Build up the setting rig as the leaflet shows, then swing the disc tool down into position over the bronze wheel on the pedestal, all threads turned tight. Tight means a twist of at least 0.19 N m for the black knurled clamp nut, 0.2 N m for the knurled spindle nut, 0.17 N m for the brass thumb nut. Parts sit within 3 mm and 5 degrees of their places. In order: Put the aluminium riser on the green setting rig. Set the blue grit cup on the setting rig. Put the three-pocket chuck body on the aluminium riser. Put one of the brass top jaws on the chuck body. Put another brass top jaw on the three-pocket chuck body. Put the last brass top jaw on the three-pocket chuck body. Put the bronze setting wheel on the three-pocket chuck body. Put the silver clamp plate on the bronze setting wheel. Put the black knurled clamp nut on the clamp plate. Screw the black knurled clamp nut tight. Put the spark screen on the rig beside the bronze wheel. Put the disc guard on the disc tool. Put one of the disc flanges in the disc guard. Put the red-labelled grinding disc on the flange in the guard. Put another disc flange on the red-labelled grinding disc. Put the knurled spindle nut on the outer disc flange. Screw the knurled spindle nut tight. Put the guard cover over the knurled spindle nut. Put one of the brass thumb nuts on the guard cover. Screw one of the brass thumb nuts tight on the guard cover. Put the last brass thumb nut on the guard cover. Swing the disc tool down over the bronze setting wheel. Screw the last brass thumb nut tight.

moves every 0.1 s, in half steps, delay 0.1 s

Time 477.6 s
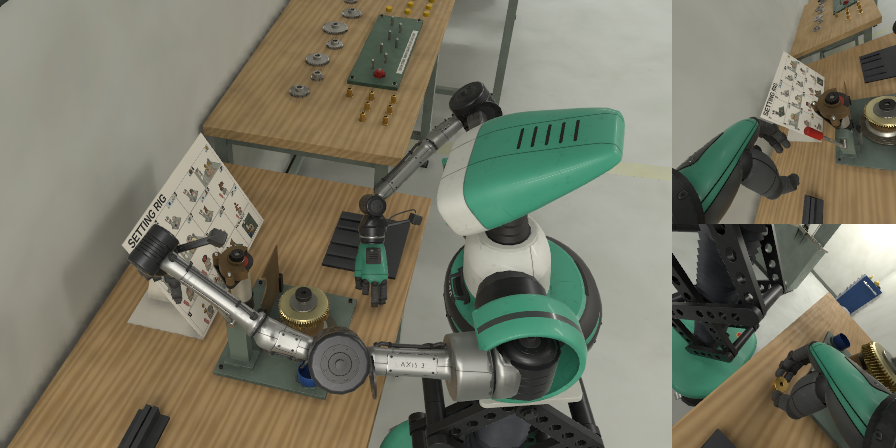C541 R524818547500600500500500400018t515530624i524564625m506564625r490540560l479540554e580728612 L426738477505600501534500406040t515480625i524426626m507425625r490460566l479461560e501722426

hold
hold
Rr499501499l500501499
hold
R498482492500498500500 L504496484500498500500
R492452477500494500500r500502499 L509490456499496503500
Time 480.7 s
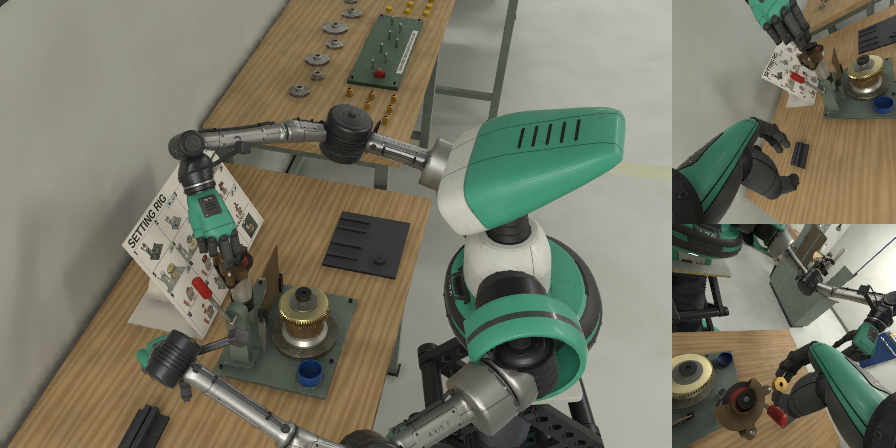C541 R446739501500600501546501411018t515530624i524564625m507564626r490543556l478542551e504707555 L435747431500600500544500410040t515480625i524426626m507425625r490460566l479461560e513739390

R500512500497500506500
R502526499493500508500
R503528501
R501518502
R500508500
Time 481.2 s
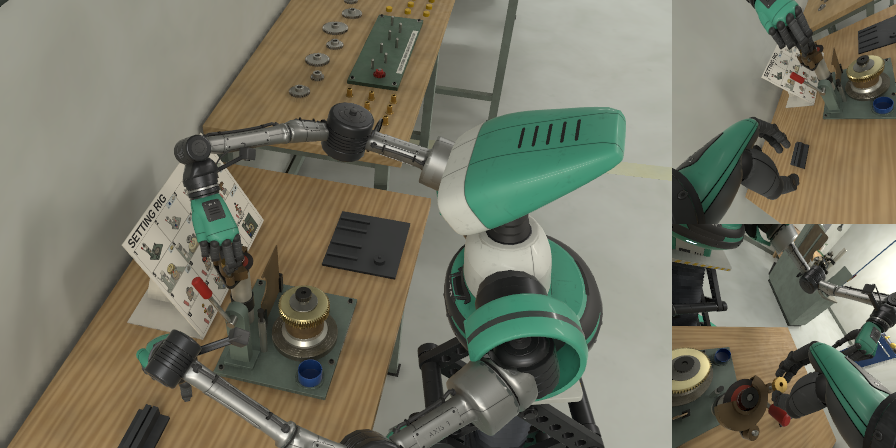C541 R446743501496600498546500411018t515530624i524564625m507564626r490543556l478542551e504709560 L435747431500600500544500410040t515480625i524426626m507425625r490460566l479461560e513739390

hold
hold
hold
hold
R502502499
R501504497
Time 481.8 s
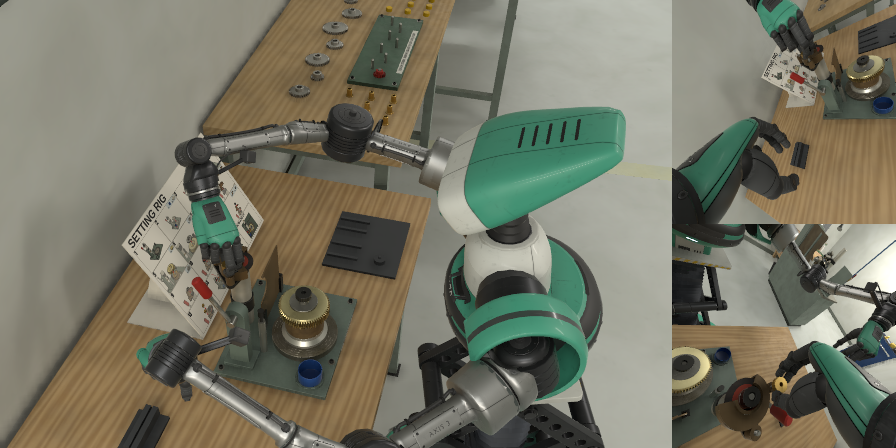C541 R446744501496600498546500411018t515530624i524564625m507564626r490543556l478542551e504710560 L435747431500600500544500410040t515480625i524426626m507425625r490460566l479461560e513739390

R501508497e504496502
R500510500
R500506500
hold
R502500499t500510497m499494497
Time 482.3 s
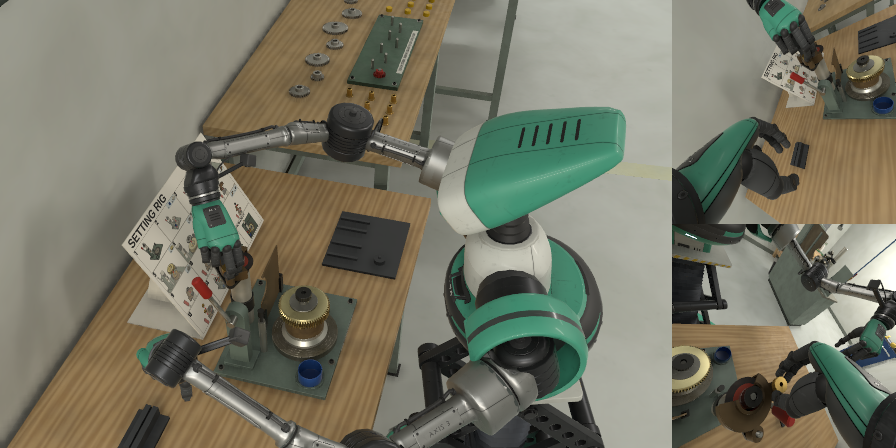C541 R446746500496600498546500411018t515530624i524564625m507564626r490543556l478542551e504710560 L435747431500600500544500410040t515480625i524426626m507425625r490460566l479461560e513739390

hold
hold
R500504500t500512496i499494498m500494497
R500506500500508500500
R500506500502544496500t500513496i499493498m500492497
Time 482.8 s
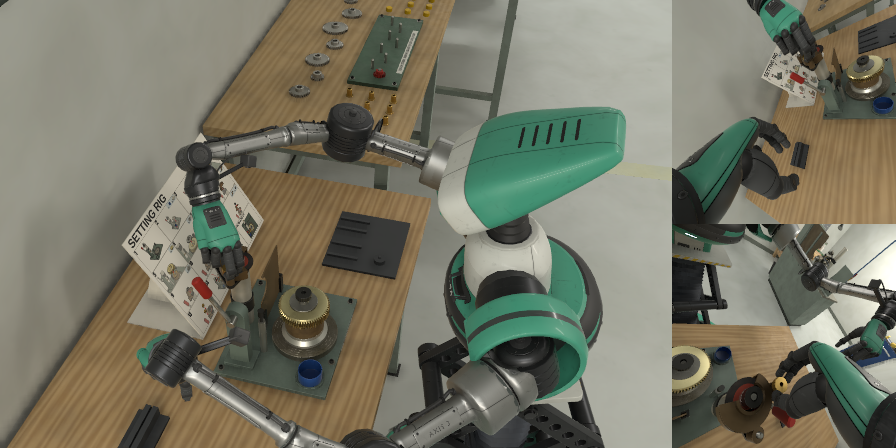C541 R446747500496600498545500411018t515530624i524563625m506563625r490543556l478542551e505710561 L435747431500600500544500410040t515480625i524426626m507425625r490460566l479461560e513739390

R500500500505586493500e535482574
R501500502503612494500t500511497i499494498m500494498
R501500502499616498500t501513497m500493498
R502500499498610501500e553448557
R502500499498606501500e548428528
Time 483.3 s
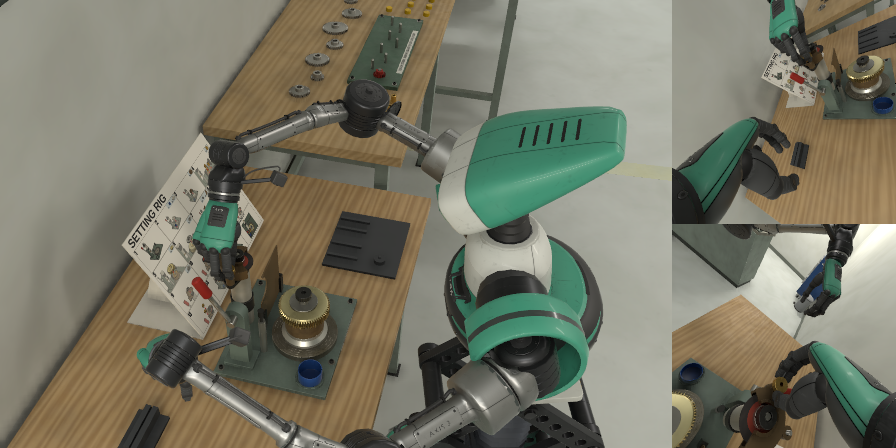C541 R446747500499600501461501408018t514530624i524563625m507563625r490543556l478542551e515703578 L436747431500600500544500410040t515480625i524426626m507425625r490460566l479461560e513739390

R502500499498602501500t502514496
R502500499500598500500e535416480
R502500499500598500500
R502500499500602500500
R500500500501606502500e499444429
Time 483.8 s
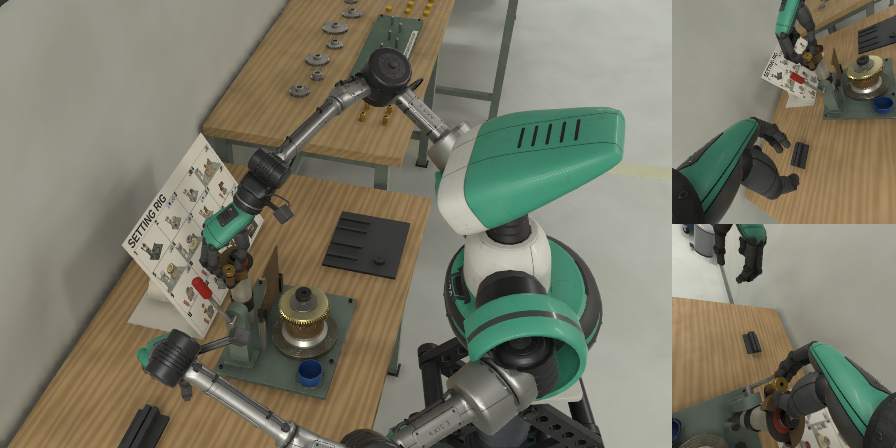C541 R446747500500600499408500462017t514531624i524563625m507564625r490543556l478542551e522687576 L435747431500600500544500410040t515480625i524426626m507425625r490460566l479461560e513739390

R500500500503612501500e482466420
R500498500502616499500
R500500500502618499500
R499498498502618499500e458516397
R499498498503618501500e450542409
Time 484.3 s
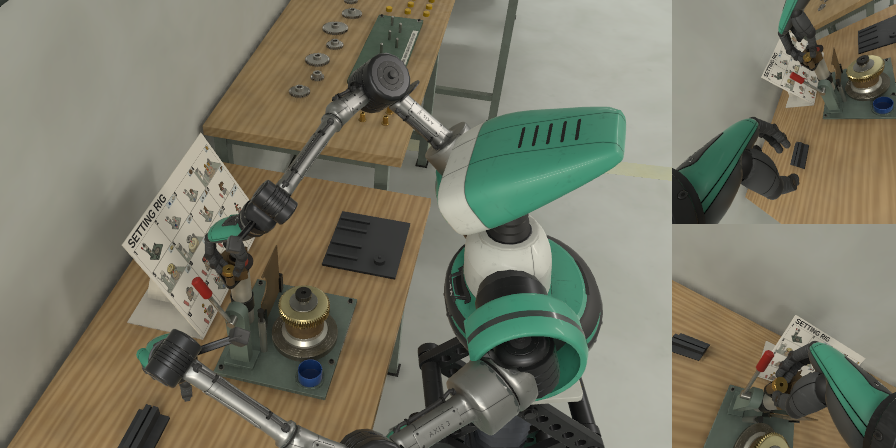C541 R446746500499600499417500555018t515530624i524563625m507563625r490543556l478542551e519678556 L435747431500600500544500410040t515480625i524426626m507425625r490460566l479461560e513739390

R500498500502608499500t502510498i499495499m499494498
R500498500502572499500t501503500i500499500m500498500
R500498500502524499500t500499500i500501500m500501500
R501498502502460499500i500502500m501502500
R501498502500412500500t501499500i500502500m500502500e514492586
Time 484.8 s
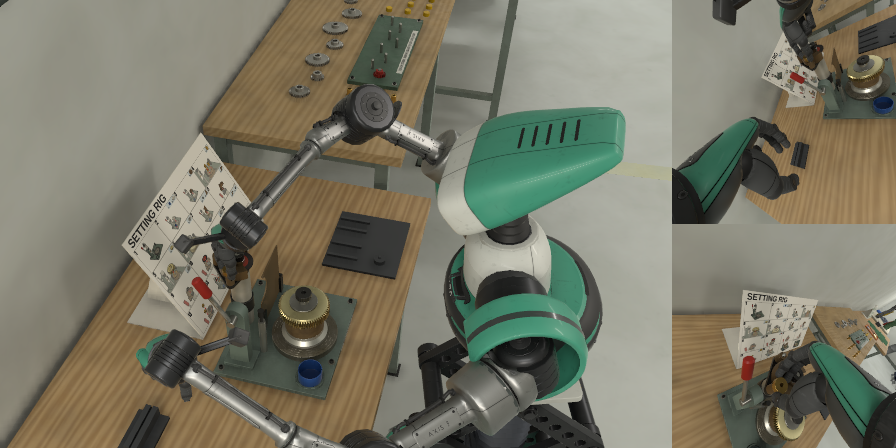C541 R446746500499600500454499589021t514528625i524564625m506565626r490543556l478542551e512685542 L435747431500600500544500410040t515480625i524426626m507425625r490460566l479461560e513739390

R503498501500388500500t500498500i500502500m500502500
R504500502500382500500i500501500
R501500502501382502500
R501500502500382500500m500501500r500499504l500499501e529530603
R501500502500384500500i500501500l501498505
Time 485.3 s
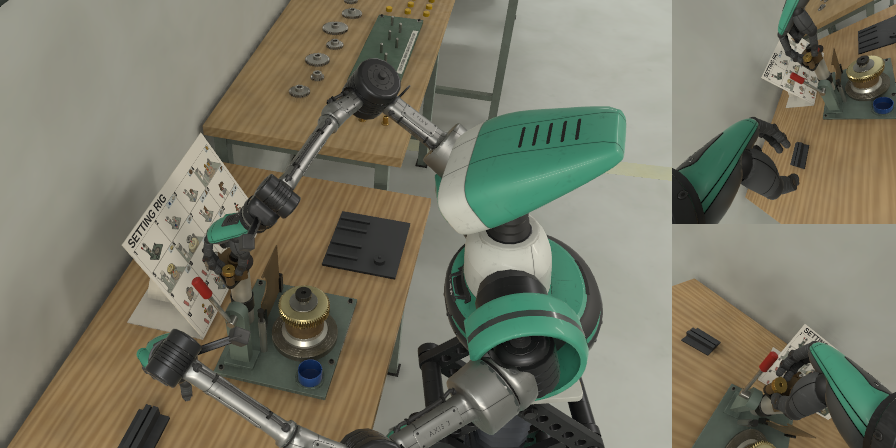C541 R446747500500600501400500510025t514527625i524566625m506567626r490543557l478541551e517688569 L435747431500600500544500410040t515480625i524426626m507425625r490460566l479461560e513739390

R501498502498386501500r500498507l500499504
R499500503498392501500t501500500l500499503
R498500504498396501500r500501503l500500502
R498500501500394500500r500500502e478584517
R497500502500390500500r500500502l501500502
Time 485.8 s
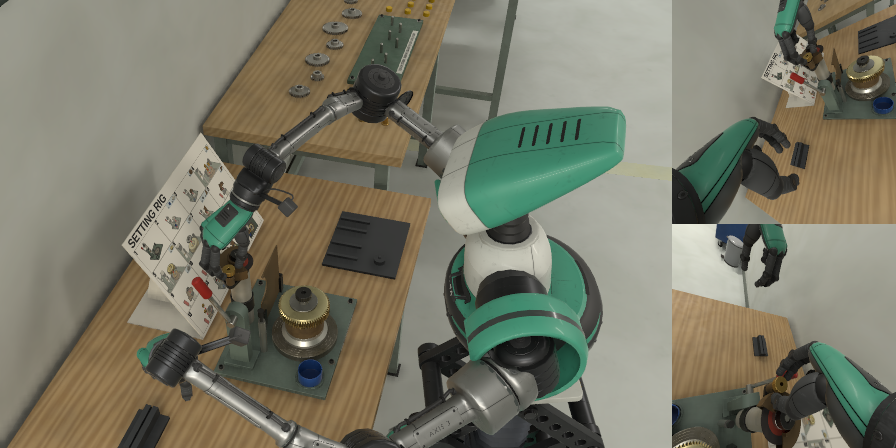C541 R446747500499600502434500425025t515527625i524567625m506568626r490542564l478540557e517704581 L436747431500600500544500410040t515480625i524426626m507425625r490460566l479461560e513739390

R497502502499388498500
R498500501499384498500t500501500m500498500r500499502l501499503
R502502499499382498500t500505500i500496500m500494499
R502502499499382498500
R502502499499408498500t499500500i500501500m500499499
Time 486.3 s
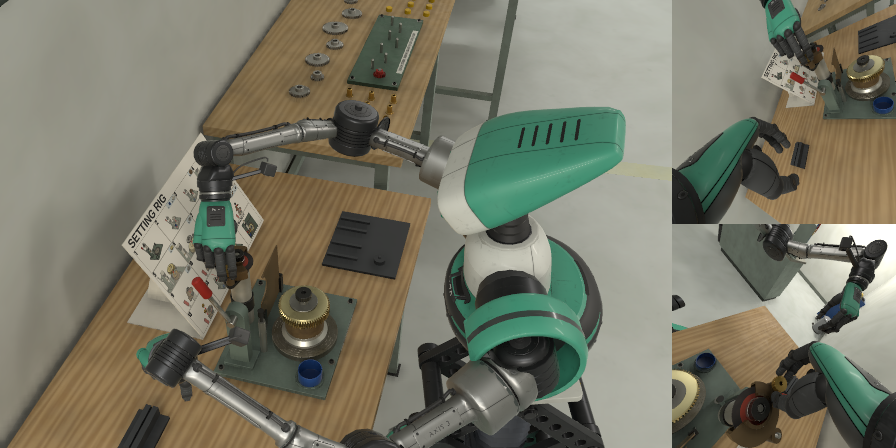C541 R446747501498600501518501402021t516530625i524566625m506565626r490540566l479539560e508715571 L435747431500600500544500410040t515480625i524426626m507425625r490460566l479461560e513739390

R502500499502448499500t500504498i499499499m500497498r500500499l500500499
R503500501502508499500t500510497i499497499m500496498r500500497l500500498e505492509
R502498503502568499500t501514496i499494499m500494498l501500497e530492577
R502498503500606500500r500500497
R504496502498618501500t502513496m499493498r500500497l501501497
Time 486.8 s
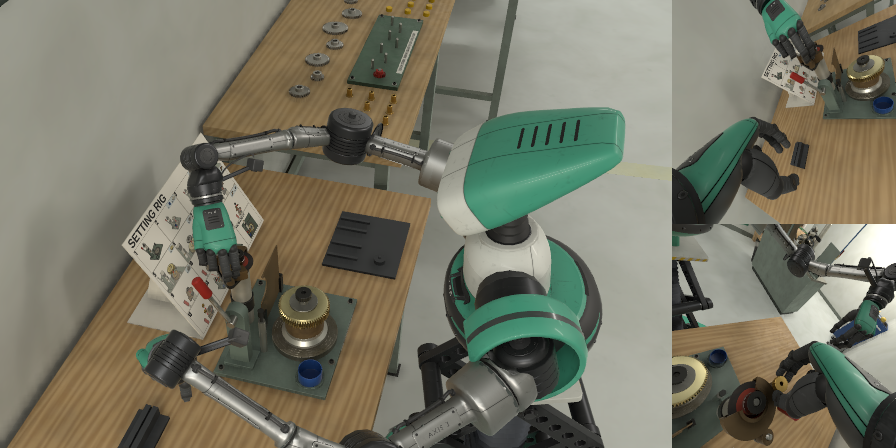C541 R446748501499600502520502402018t515531624i524565625m507564625r490540564l479539557e505715564 L435747431500600500544500410040t515480625i524426626m507425625r490460566l479461560e513739390

R503498501498616501500i499494498r500500497e555468584
R502496499498612501500r500500497l500500498
R502496499498610501500r500500497l500500498
R502496496497608502500
R501496497498608501500r500501497l500501498
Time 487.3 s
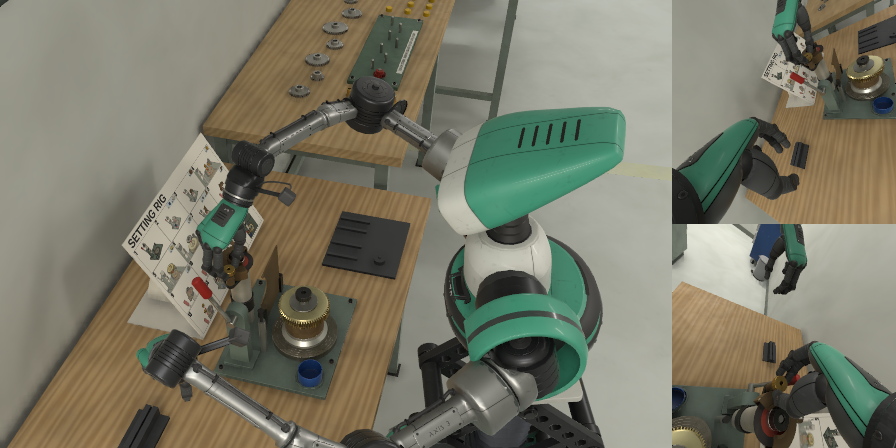C541 R446748501500600501430501429017t515532624i524565625m506564625r490540560l479539554e516707582 L435747431500600500544500410040t515480625i524426626m507425625r490460566l479461560e513739390

R501494497498612501500e498442464
R501494497500616500500
R499494498501618502500m500494498r499501499l500501499
R499494498500620500500e470460407
R497494499500620500500
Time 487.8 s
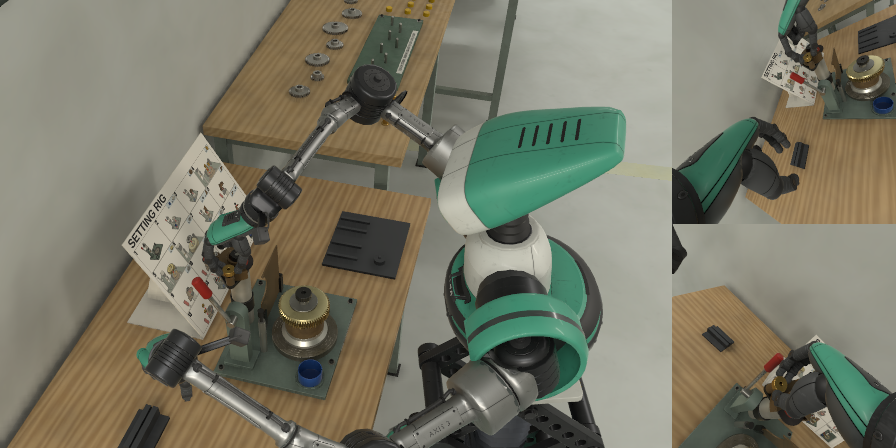C541 R446747500499600500404500529018t515531624i523564625m506563625r490541557l478541552e513693568 L435747431500600500544500410040t515480625i524426626m507425625r490460566l479461560e513739390

R497494499500618500500m500495498r500501499l500501499e470480386
R497494499502618499500
R499494498502606499500
R500494500502564499500
R500496500500524500500
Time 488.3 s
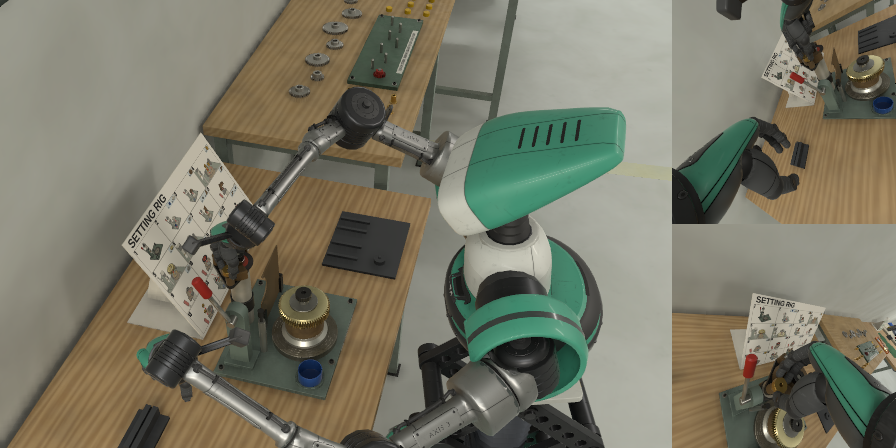C541 R446746500498600500461499592018t513530624i523564624m506563625r490542556l478542551e507693545 L435747431500600500544500410040t515480625i524426626m507425625r490460566l479461560e513739390

Rt505514496r500501500
hold
Rt504513496i499496499
R500496500501504497500t501506499i500498500m500498500
R500500500501506497500t499500500i500501500m500501500r500499500
